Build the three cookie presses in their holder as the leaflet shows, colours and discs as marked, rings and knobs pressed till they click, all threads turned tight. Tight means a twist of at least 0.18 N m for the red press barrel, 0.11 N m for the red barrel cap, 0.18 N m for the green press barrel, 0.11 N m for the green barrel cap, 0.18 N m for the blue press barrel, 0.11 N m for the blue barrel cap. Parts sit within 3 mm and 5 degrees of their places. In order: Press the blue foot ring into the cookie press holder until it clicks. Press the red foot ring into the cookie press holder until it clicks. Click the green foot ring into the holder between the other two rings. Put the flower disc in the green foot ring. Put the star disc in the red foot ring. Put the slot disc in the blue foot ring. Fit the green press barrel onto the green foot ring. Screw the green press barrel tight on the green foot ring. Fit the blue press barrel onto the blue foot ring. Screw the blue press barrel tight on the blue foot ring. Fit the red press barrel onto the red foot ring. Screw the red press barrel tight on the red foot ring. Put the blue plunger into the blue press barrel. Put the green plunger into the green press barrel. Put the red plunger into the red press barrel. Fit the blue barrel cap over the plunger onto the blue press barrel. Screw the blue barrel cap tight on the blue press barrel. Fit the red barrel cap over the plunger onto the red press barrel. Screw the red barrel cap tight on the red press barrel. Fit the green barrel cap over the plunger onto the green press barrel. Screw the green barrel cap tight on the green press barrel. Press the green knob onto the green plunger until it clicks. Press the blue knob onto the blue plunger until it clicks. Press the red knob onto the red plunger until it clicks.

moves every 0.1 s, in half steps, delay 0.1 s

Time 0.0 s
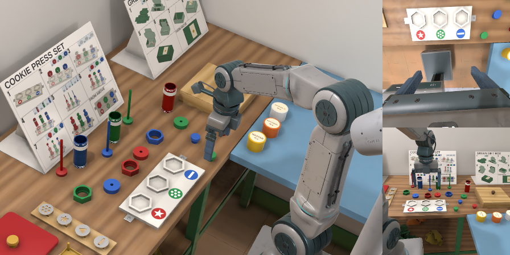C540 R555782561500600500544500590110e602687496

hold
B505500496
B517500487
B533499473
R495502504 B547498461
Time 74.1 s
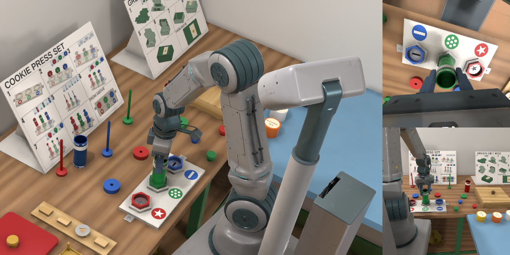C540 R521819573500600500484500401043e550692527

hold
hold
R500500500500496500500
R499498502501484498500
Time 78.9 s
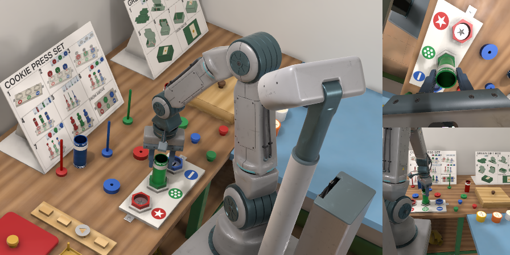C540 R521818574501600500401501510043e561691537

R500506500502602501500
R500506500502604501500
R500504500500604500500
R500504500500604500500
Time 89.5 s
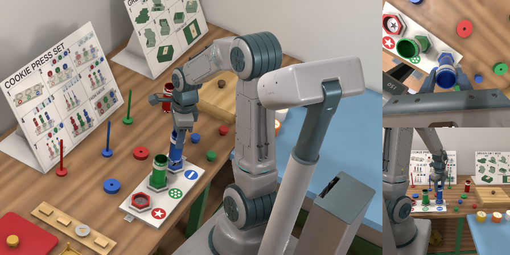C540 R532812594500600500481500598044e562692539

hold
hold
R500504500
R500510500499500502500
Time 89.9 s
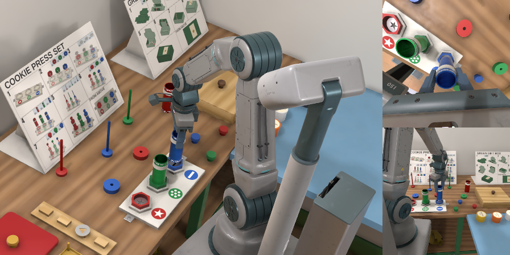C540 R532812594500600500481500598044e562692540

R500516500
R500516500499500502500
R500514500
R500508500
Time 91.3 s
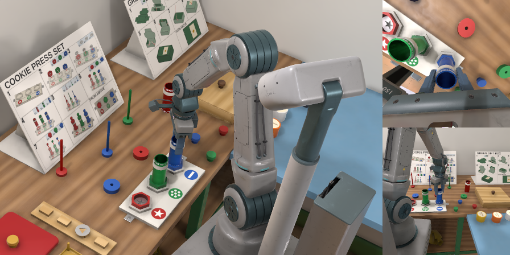C540 R532817594498600499481500598044e561693544

R502508501500500500509
hold
hold
R500496500500492500500
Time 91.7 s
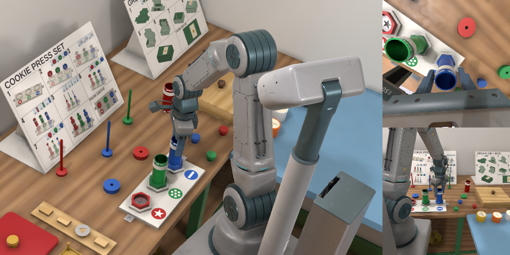C540 R532819594498600499482501598053e560693544

R500492500501478498500
R500490500502456496500
R500494500501432498500
R500498500500416500500
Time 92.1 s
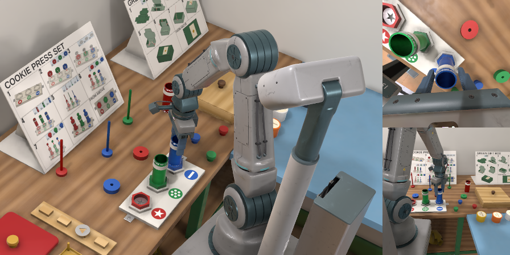C540 R532817594500600500461500592053e561693544

R500500500500410500500
R500500500500408500500
R500500500500408500500
R502500501500428500500
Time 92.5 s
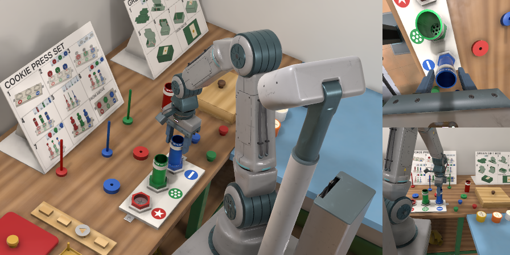C540 R532817594500600500418500557053e563693545

R500500500500462500500
hold
R500500500
hold
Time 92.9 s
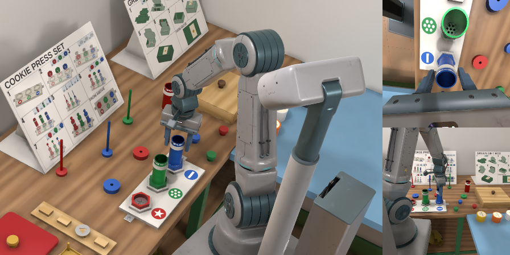C540 R532817594500600499404500527053e564693545

R500500500500500500479
hold
hold
R500502500
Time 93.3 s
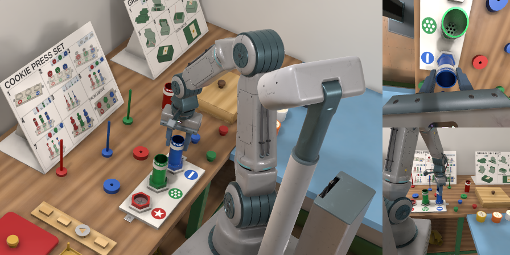C540 R532817594500600500404500527043e564693545

R500504500
R500506500
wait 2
R500506500500520500500
R500506500500558500500
R500506500500586500500
R500504500500598500500
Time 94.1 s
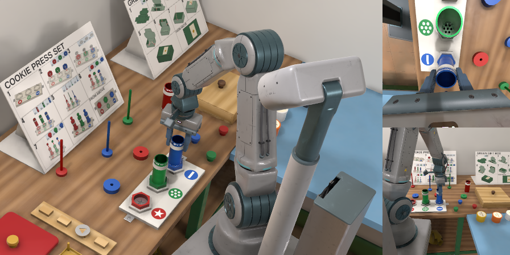C540 R532817594500600499410500543043e564693545

R500506500500600500500
R500506500500600500500
R500504500500598500500
R500504500500598500500
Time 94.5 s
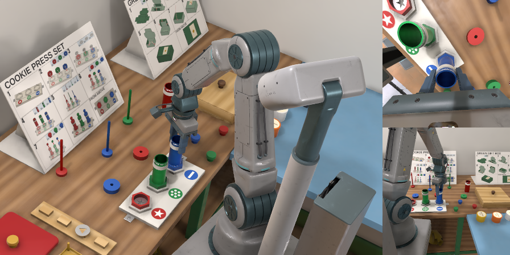C540 R532817594500600499465501594043e561693543

R500506500500598500500
R500506500500600500500
R500506500500600500500
R500504500500600500500
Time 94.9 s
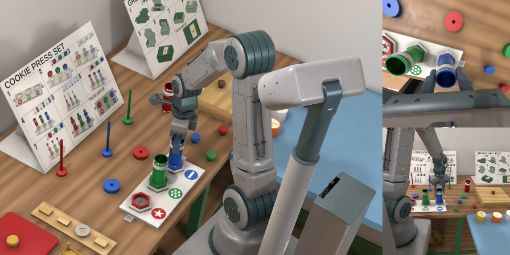C540 R532817594500600499533501594043e558693542

R500504500500598500500
R500506500500600500500
R500506500500600500500
R500506500500600500500
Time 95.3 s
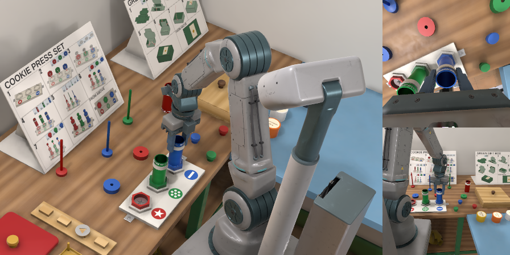C540 R532817594500600499581501559043e556693541

R499506502500598500500
R499506502500598500500
R500504500500598500500
R500504500500600500500
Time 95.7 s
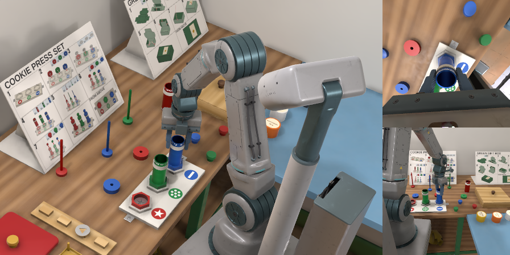C540 R532817594500600499600500495043e553693540

R502506501500600500500
R502506501500600500500
R502506501500600500500
R502504501500598500500
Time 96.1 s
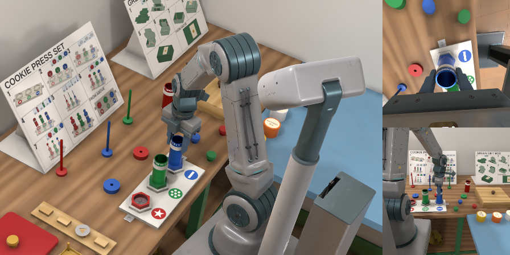C540 R532817594500600499567500426043e550694538

R502506501500598500500
R502506501500600500500
R500504500500596500500
R500504500500582500500
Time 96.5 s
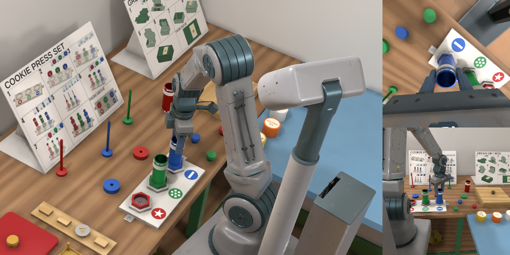C540 R532818594499600499513500401043e547695537

R502506501500564500500
R502506501500536500500
R502506501501514498500
hold
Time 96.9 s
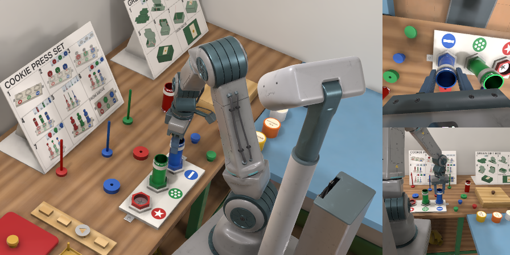C540 R532818594499600499469499405043e544695535

hold
R502506501500502500510
hold
hold
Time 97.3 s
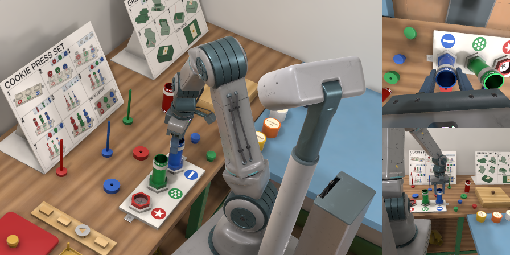C540 R532818594500600499468499405043e543695535

hold
hold
R500500500
R501498498500496500500
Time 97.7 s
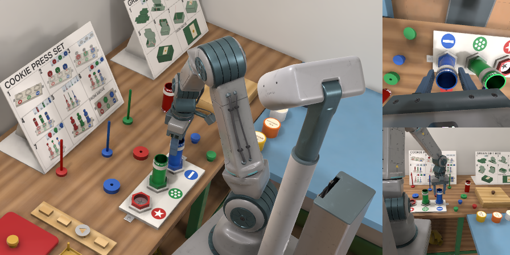C540 R532818594500600500467499405053e543696535

R500496500501484498500
R500496500501464498500
R500496500500438500500
R502500501500414500500
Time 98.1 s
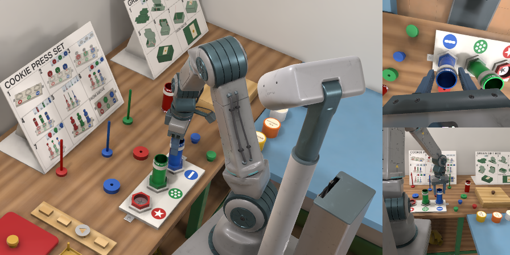C540 R532818594501600500484500401053e545695536

R500500500500404500500
R498500499500402500500
R500500500500400500500
R502500501498400499500
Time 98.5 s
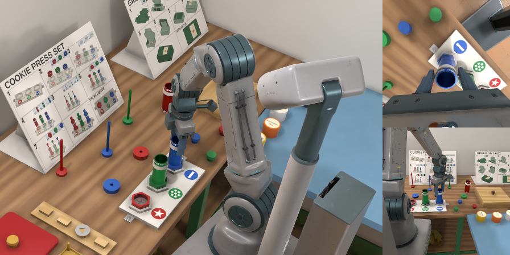C540 R532818594500600500541500409053e548694537

R500500500498402499500
R500500500500402500500
R500500500500400500500
R500500500500400500500
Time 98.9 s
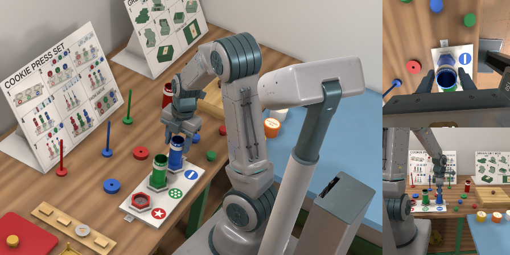C540 R532818594500600500590500457053e552694539

R500500500500402500500
R500500500500402500500
R500500500498400499500
R500500500498400499500
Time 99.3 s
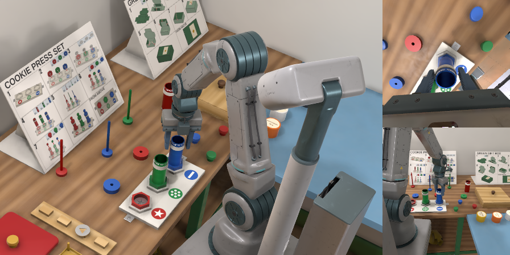C540 R532818594500600500597500526053e555693540

R500502500500402500500
R500500500500402500500
R500500500500400500500
R500500500500400500500
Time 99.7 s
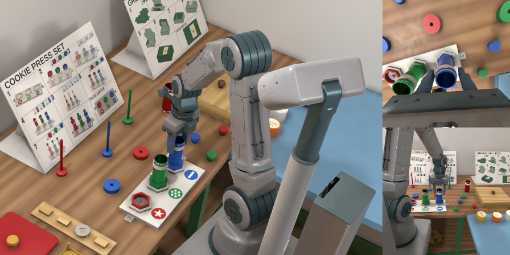C540 R532818594500600499550501587053e558693542

R500500500500402500500
R500500500500402500500
R500500500500402500500
R500500500500400500500
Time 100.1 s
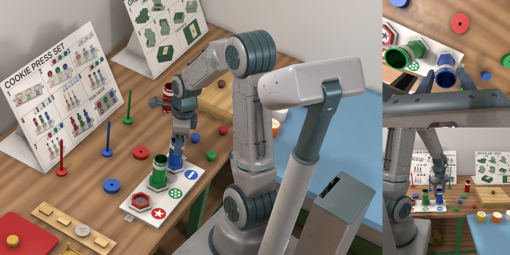C540 R532818594500600499482501598053e561693544

R500500500500400500500
R500500500500402500500
R500500500500402500500
R500500500500414500500
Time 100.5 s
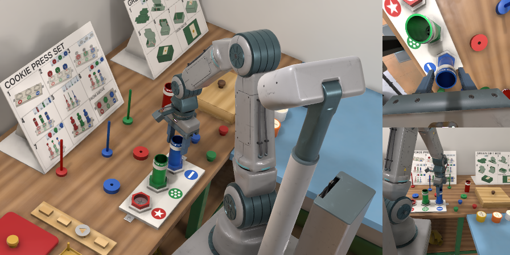C540 R532818594500600499423501564053e563693545

R500500500500432500500
R500500500500460500500
R500500500500482500500
hold
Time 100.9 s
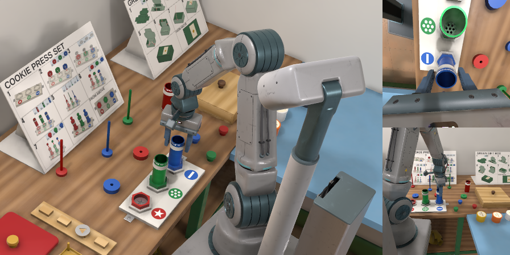C540 R532818594500600499404500527053e565693546

hold
R500500500500502500479
hold
hold
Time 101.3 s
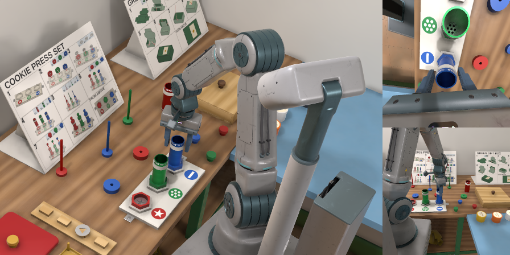C540 R532818594500600499404500526044e565693546

R500502500
R500504500
R500506500
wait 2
R500506500500502500500
R500506500500532500500
R500506500500568500500
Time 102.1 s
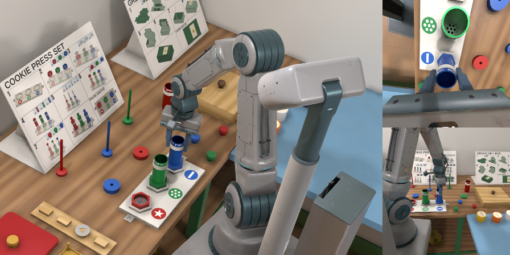C540 R532818594500600499404500528043e564693546

R500506500500592500500
R500504500500598500500
R500504500500598500500
R500506500501598498500
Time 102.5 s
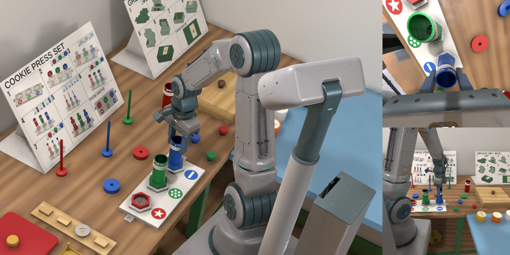C540 R532818594500600499439501579043e562693545

R500506500501600498500
R500506500500600500500
R500504500500600500500
R500504500500600500500
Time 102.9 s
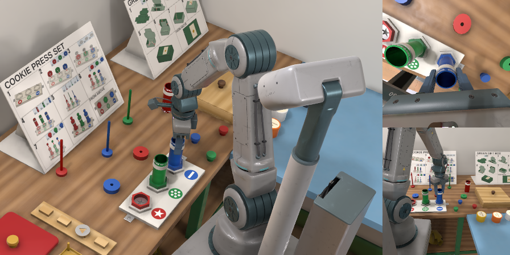C540 R532818594500600499512501599043e559693543

R500506500500598500500
R500506500500598500500
R500506500501600498500
R499506502501600498500
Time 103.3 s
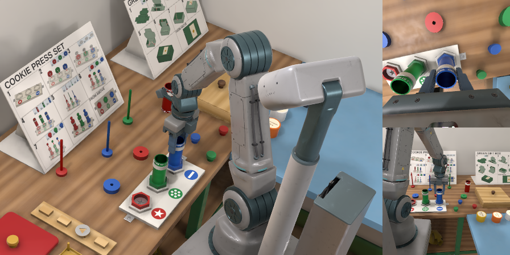C540 R532818594500600499566501575043e557693542

R499506502500600500500
R499506502500600500500
R500504500501598498500
R500504500501598498500
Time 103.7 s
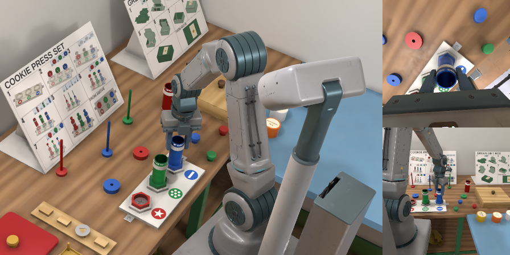C540 R532818594500600499600500507043e554694541

R502504501502600501500
R502506501502600501500
R500506500500600500500
R500504500500598500500
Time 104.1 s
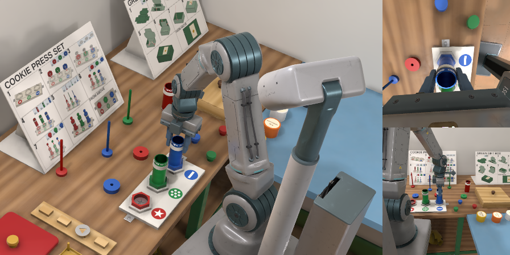C540 R532818594500600499581500442043e551694539

R500504500500598500500
R500506500500598500500
R500506500500600500500
R500506500501600498500
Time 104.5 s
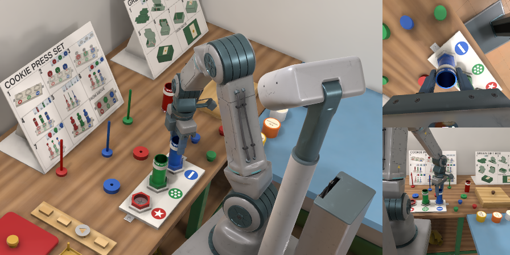C540 R532818594500600499534500406043e548694538

R500506500501592498500
R500504500500578500500
R500504500500556500500
R500504500500528500500
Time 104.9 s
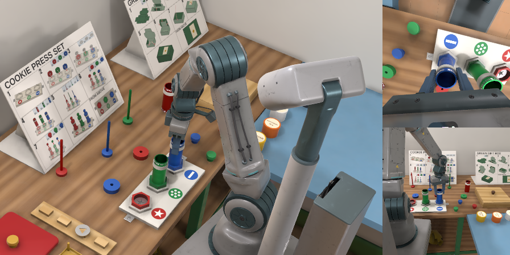C540 R532818594500600499472499404043e543696536

hold
R500504500500502500500
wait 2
R500504500500500500510
hold
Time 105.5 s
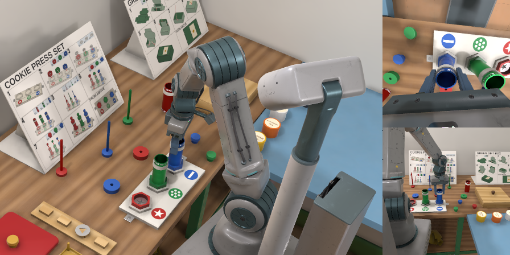C540 R532818594500600499469499405043e543696535

hold
hold
R501498498500494500500
R501496498503480499500
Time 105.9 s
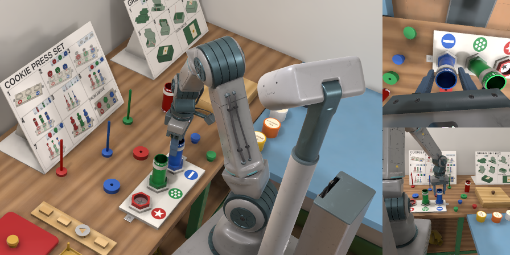C540 R532819594500600499469499405053e542696536

R500496500503458499500
R500498500500430500500
R502500501498410499500
R500500500498402499500
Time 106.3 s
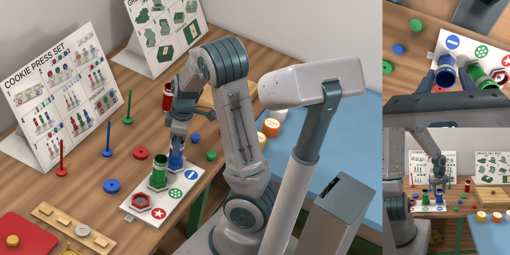C540 R532818594500600500497500400053e545695536

R500500500500402500500
R500500500500402500500
R500500500500400500500
R500500500498400499500
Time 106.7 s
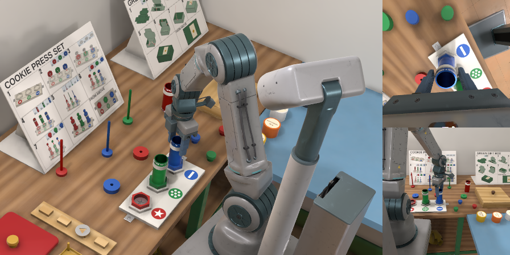C540 R532818594500600500561500421053e549694538

R500500500498402499500
R500500500500402500500
R500500500500402500500
R500500500500400500500
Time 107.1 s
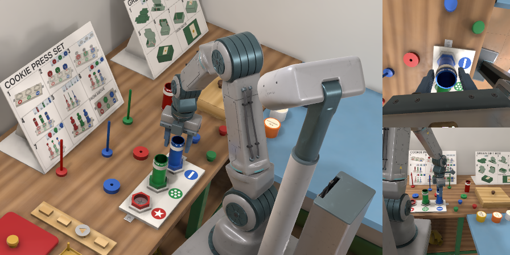C540 R532818594500600500599500488053e554693540

R500500500498400499500
R500500500498402499500
R500500500500402500500
R500500500500402500500
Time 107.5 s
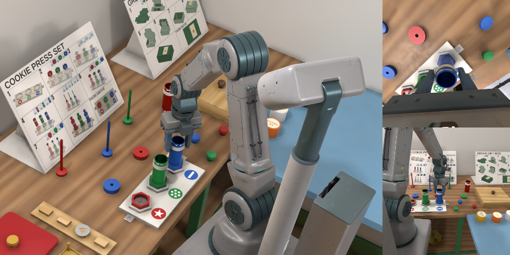C540 R532818594500600499584500555053e556693542

R500500500500400500500
R500500500500400500500
R500500500500402500500
R500500500500402500500
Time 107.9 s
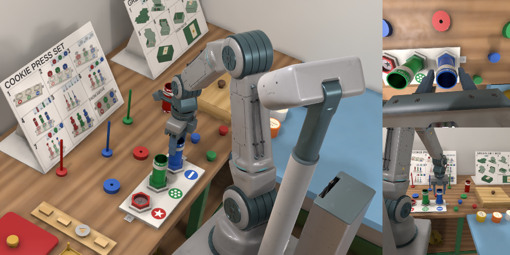C540 R532818594500600500536500593053e558693543

R500500500500402500500
R500500500498400499500
R500500500500400500500
R500500500500402500500
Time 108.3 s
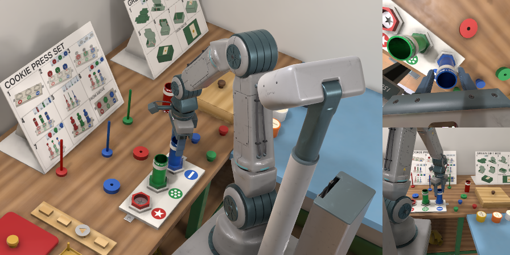C540 R532818594500600499460501591053e562693545

R503500499500402500500
R502500501500406500500
R500502500500420500500
R500500500500438500500
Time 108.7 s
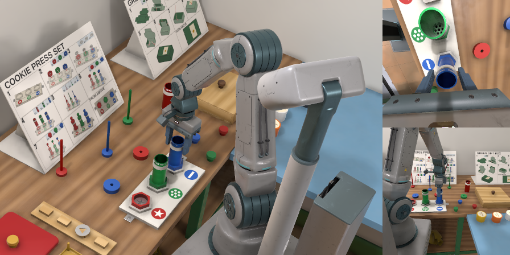C540 R532818594500600499411501546053e564693546

R500500500500466500500
R500500500500488500500
hold
hold
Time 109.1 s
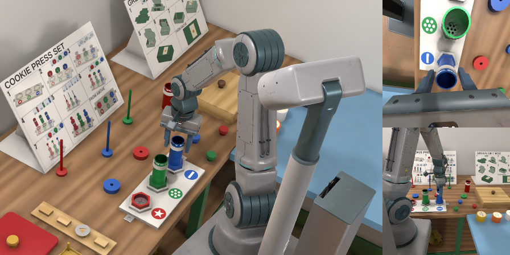C540 R532818594501600499403501526053e565694546

R500500500500502500479
hold
R500500500500500500500
hold
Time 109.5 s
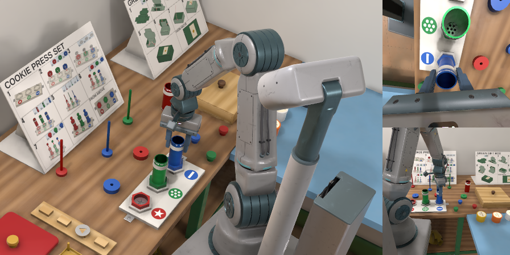C540 R532818594500600499404501527043e565694546

R500502500
R500504500
R500506500
hold
R500506500500508500500
R500506500500542500500
R500506500500576500500
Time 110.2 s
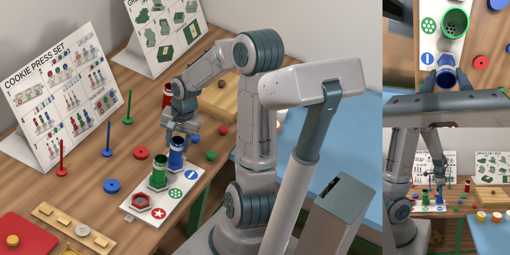C540 R532818594500600499407500537043e564694546

R500506500501596498500
R500504500501600498500
R500506500500600500500
R500506500500598500500
